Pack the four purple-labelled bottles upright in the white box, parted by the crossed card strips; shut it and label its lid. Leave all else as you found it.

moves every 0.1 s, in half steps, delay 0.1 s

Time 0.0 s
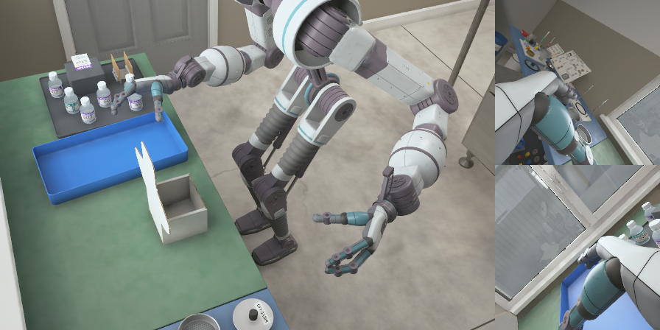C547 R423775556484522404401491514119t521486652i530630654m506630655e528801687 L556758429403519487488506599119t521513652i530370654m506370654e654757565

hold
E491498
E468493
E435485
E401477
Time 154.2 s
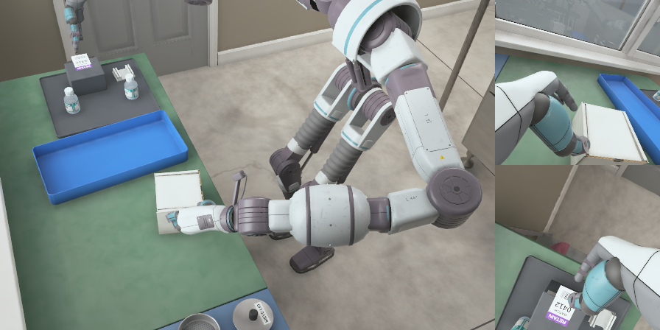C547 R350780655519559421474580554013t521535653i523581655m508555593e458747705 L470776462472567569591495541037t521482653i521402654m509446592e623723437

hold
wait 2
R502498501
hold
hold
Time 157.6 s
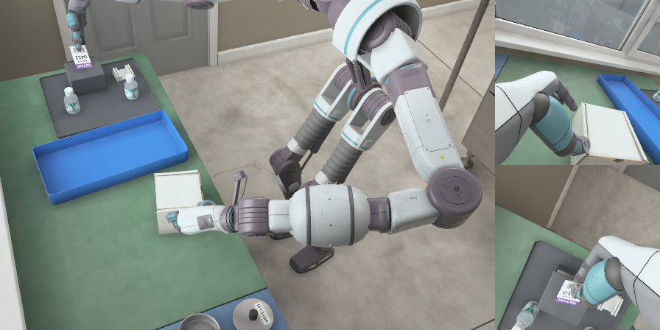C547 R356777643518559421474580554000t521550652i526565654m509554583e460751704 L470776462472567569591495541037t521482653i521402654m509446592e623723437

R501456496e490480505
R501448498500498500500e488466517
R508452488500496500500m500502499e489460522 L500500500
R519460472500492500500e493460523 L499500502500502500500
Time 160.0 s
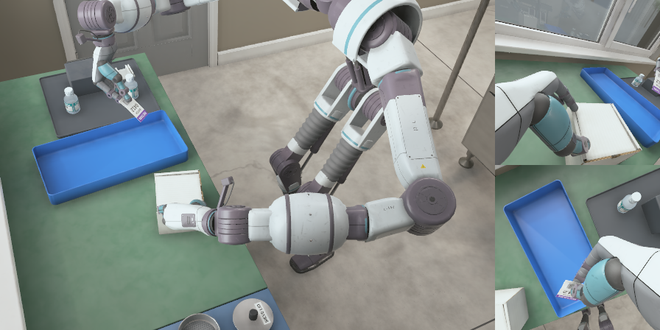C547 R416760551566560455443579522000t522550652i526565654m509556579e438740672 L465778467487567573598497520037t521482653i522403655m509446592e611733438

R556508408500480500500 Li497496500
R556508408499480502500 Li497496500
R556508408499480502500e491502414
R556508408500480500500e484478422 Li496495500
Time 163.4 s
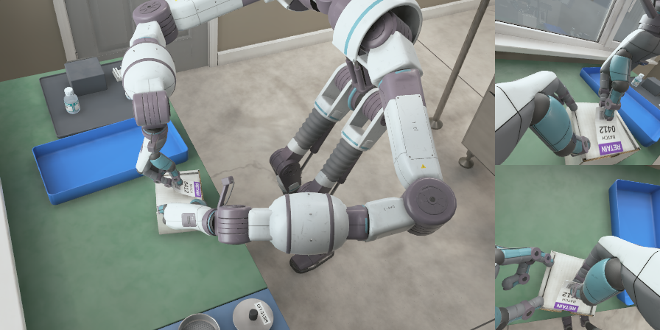C547 R459774485560580495421560511000t522550653i525566655m509556579e435721598 L465778467488567573598496519038t521482653i521402655m509446592e611733438

R504512499493500536500t500499500i500501500 Li498493500
R504508499491498535500i500501500 L498512499
R504508499491496537500t500497500i500503500e497480495
R506508500491494537500t500493500i499508500m500499504e497480495
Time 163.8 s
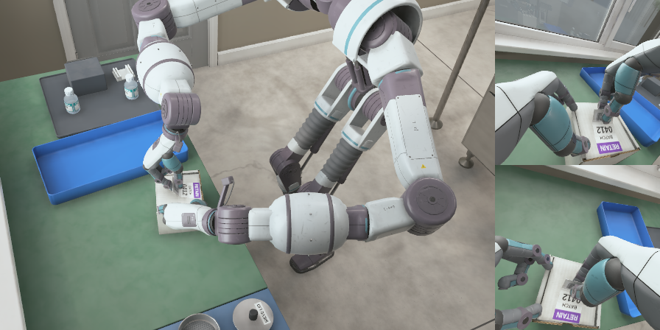C547 R459777485536593491407536508000t522549653i525567655m509556579e434718597 L465778467488567573598496519038t521482653i521402655m509446592e611733438

R506508502489494534500t500490500i498513499m500500507e499486496
R504508501489494534500t500488500i497517499m500499505e500490494
R501508503491494535500t500490500i497518499m500498506e502488488 Li498495500
R502506501495496536500i498513500m500499506
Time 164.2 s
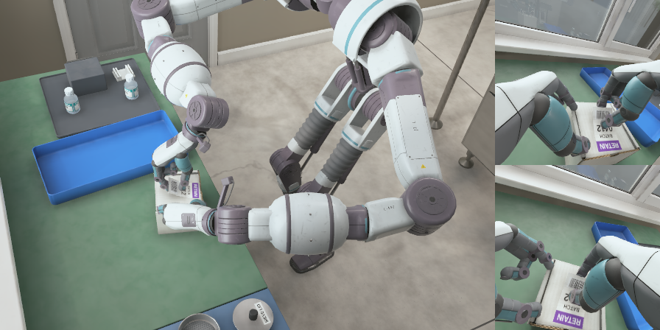C547 R459778484510598484401510502009t522539653i524580654m509555585e434714596 L465778467488567573598497519038t521482653i521400655m509446592e611733438

R501504498500498534500t500497500m500500506
R501504496502500521500i499502501m500501504 Li497496500
R499504497t500504500
Rt501509499i501494500m500500498
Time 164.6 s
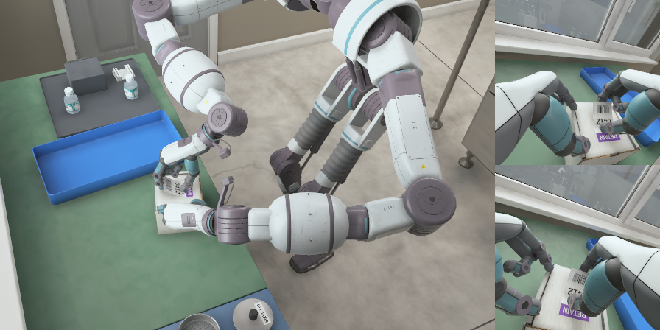C547 R459778485488598482401488500021t521533653i522593654m509554592e435712591 L465778467488567573598497519039t521482653i521400655m509446592e611733438

Rt501513498i501489499m500499496 Li498497499
R494506498
R484502497500494500500t500507498i501493499m500500496
R472500496500488500500t500505499i501494499m500500496 Li498497500
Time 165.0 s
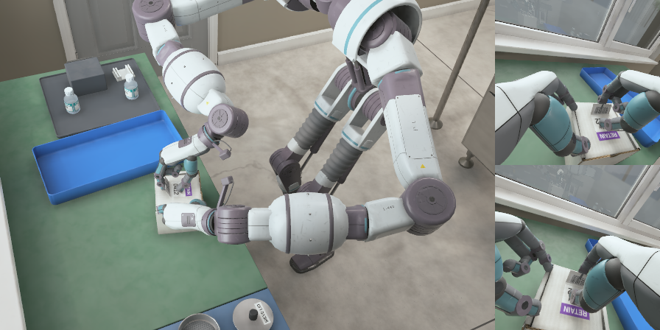C547 R458779485487598483401487500005t522544651i523585654m509554589e435712591 L465778467488567573598497519038t521482653i521401654m509446592e611733438

R464500495500488500500t499502500i500497500m500500496e486482525 Li498498500
R463500497500488500500t499485503i499503502m500500503 Li498499500
R463498497500486500500t499483503i499505502
R470502497500490500500t500481503i499506502m500500504
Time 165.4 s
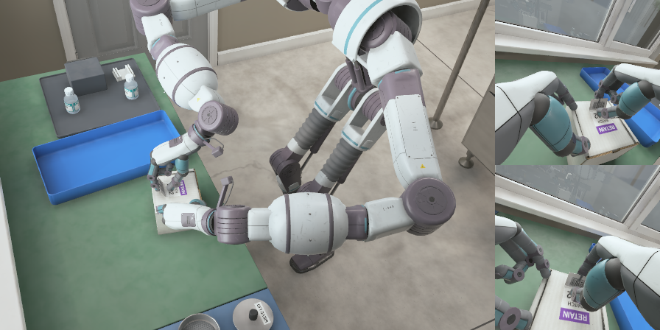C547 R452778484489598482401487491001t521546651i523580654m509553585e433709596 L465778467488567573598497519039t521482653i521400654m509446592e611733438

Rt500485502i499505501m500500503 Li498501501
R494506498t500489501m500500503
R496506499500500500500t500495501i500502500m500500503 Li498502500
Rt500497500i500499499m500501502
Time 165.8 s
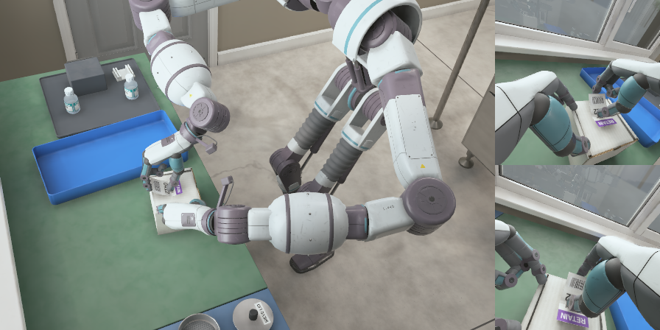C547 R448778484490598481402487487021t521528653i522586656m509553591e432708599 L465778467488567573598497519039t521482653i521400655m509446592e611733438

R498502499t500499500i500498499 L498502499500500500500
Li498502500
Rt500501500i500499500
Rt500503500
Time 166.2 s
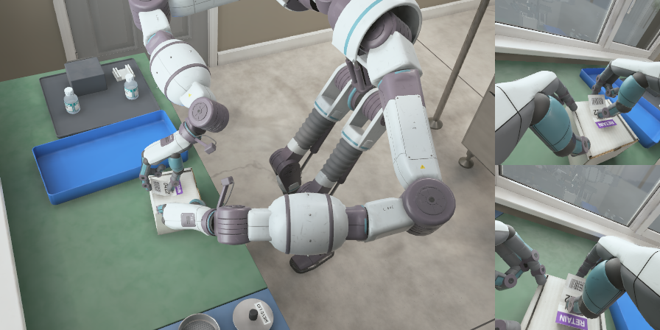C547 R448778484490598481402487487023t521526653i522585655m509554593e431708599 L465778467487567573598498519038t521482653i521401655m509446592e611734438

Rt500504500
Rt500504500 Li499501499
R494504492500498500500t500504500 L501502498
R486504485500494500500
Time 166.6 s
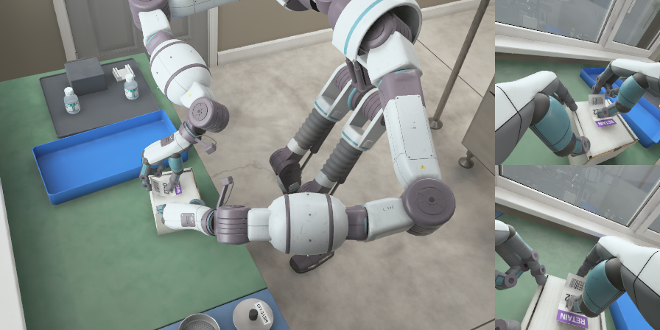C547 R448778484490598481402487487020t521529654i523585655m509554593e431708599 L465778467487567573598497519038t521482653i521401655m509446592e611734438

R495506484500494500500t501504500 Li499501500
R515506486 Li500500501
R534506492499498502500t501502500e508502481 Li500500501
R546504500e507502483
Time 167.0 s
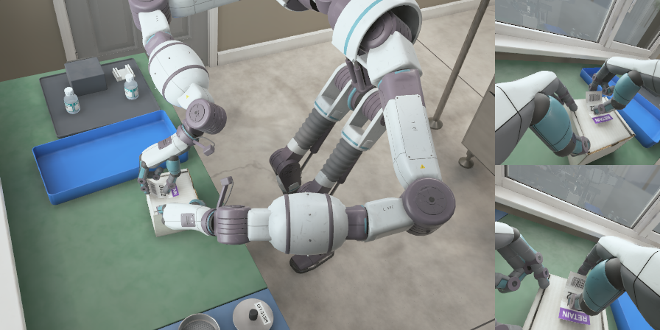C547 R448778481491598481402488484015t520534653i523585655m509554593e432708598 L465778467488567573598497519038t521482653i521402655m509446592e611733438

R551504505t501497500e507506485 Li501500500
R548504508t501496500e507510485
R545504510t501495500e506508487 Li500500499
R543504511t500495501e505508489
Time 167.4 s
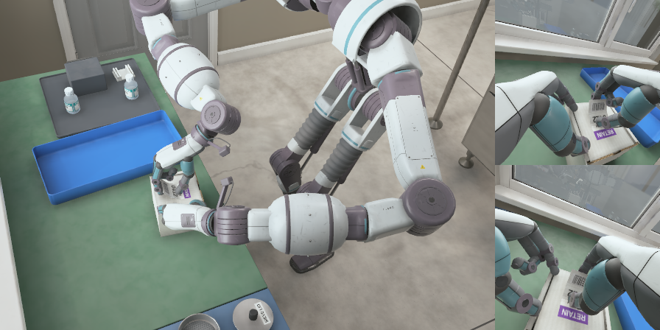C547 R457778482490598481402487483014t522536653i523585655m509554593e433709595 L465778467488567573598497519038t521482653i522402655m509446592e611734438

R529504522t500494501e498504506
R508504536t499495501e490502524
R489504536e485498535
R477504526e486498533
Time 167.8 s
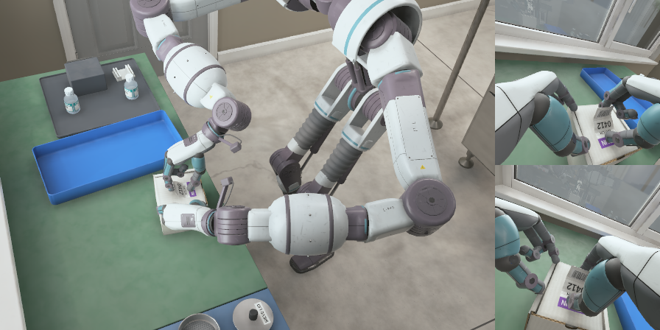C547 R463778486490598481402486483017t523532653i523585655m509554593e433710596 L465778466488567573598497519037t521482653i521402654m509446592e611733438

R467504513e490496526
R458504500t497499500e492494520
R450504493t497501500e493494517
R450504491500500500500e493496515
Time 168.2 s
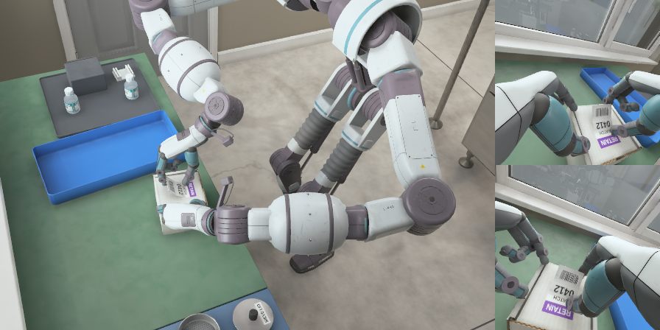C547 R457778490490598481402487483021t522528654i523585655m509554593e431709601 L465778467488567573598497520037t521482653i521402654m509446592e611733438

R450504491t498504500e493494517
R449504490e496494513
R463504493t500505499
Rt501505499
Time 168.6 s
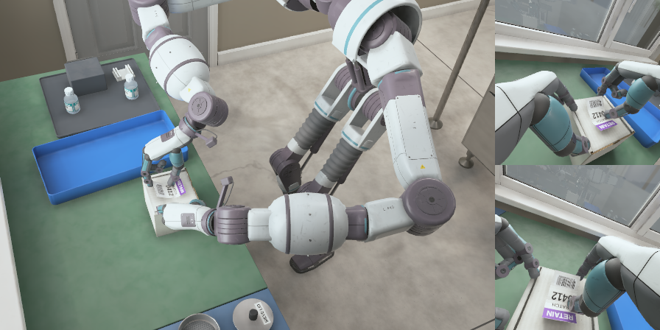C547 R447778488491598481402488483021t520529654i523585655m509554593e430707604 L465778467488567573598497519037t521482653i521402654m509446592e611733438

hold
hold
R498504499t501502500
Rt502500500i500501500
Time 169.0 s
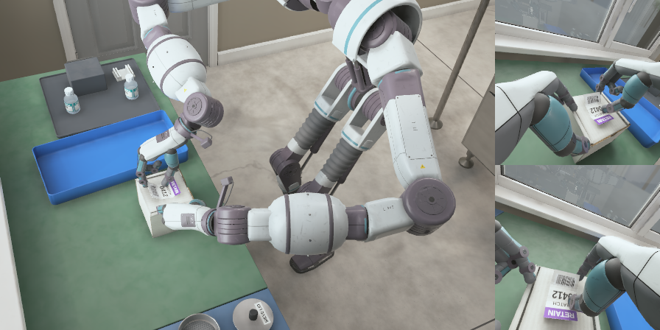C547 R445778488491598481402488483017t520532653i523585655m509554593e429707605 L465778467488567573598497519038t521482653i521402654m509446592e611733438

R496506499t502498500i500502500
R494506498t502499500i500501500
R492504498t501496500i499503500
R492504498t501497500i499501500
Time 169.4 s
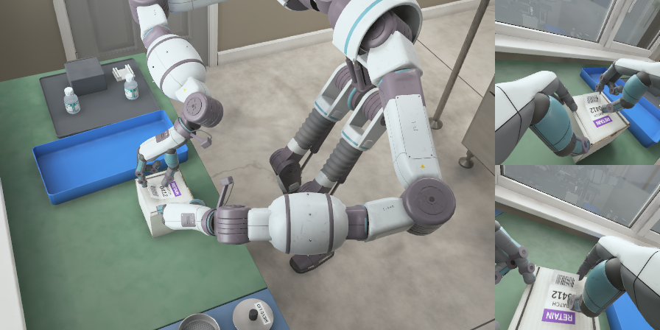C547 R445778488491598481402488483019t521531653i523586655m509554593e429707605 L465778467488567573598497519038t521482653i521402654m509446592e611733438

R492504498t501494500i499504500
R492504498t502497501i500501500
R492504498t502494501i500504500
R492504498t502497501i500501500
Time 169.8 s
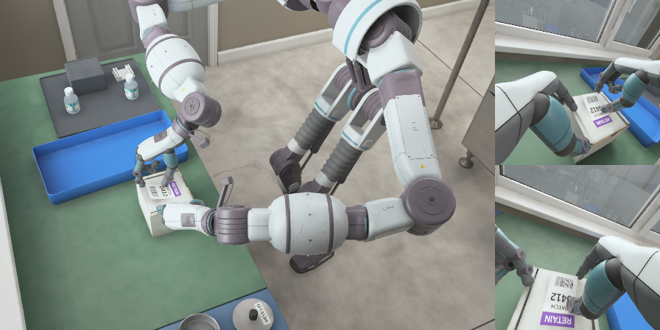C547 R443778487491598481402488483025t521526653i522589655m509554593e429707606 L465778467488567573598497519038t521482653i521402654m509446592e611733438

R493504496t502494500i499504500
R493506496t502497500i500501500
R492506498t502494500i499504500
R494504498t503492500i500506500
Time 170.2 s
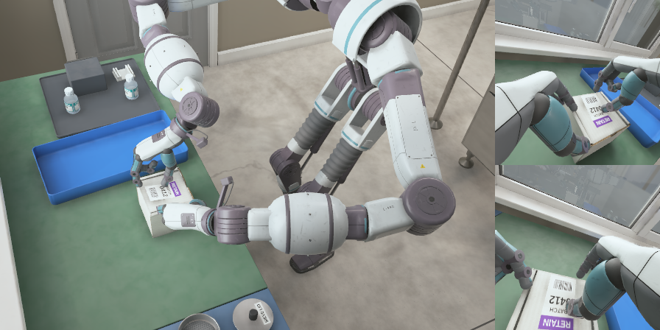C547 R442778487491598481402488483031t521522653i522592655m509554593e429707606 L465778467488567573598497519038t521482653i521402654m509446592e611733438

Rt502492500
hold
Rt502494500
hold
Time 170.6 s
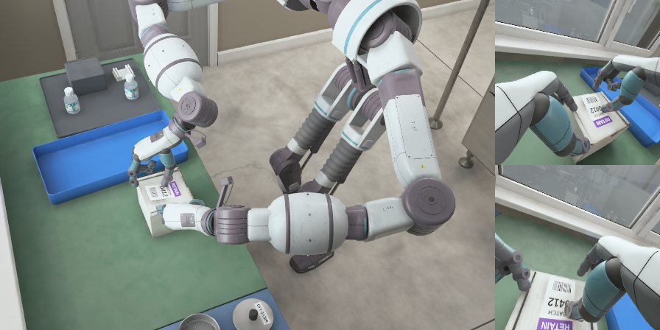C547 R441778487491598481402488483038t521518653i522598655m509554593e429707606 L465778467488567573598497519037t521482653i521402654m509446592e611733438

hold
hold
hold
R501490498t501495501 L500494500
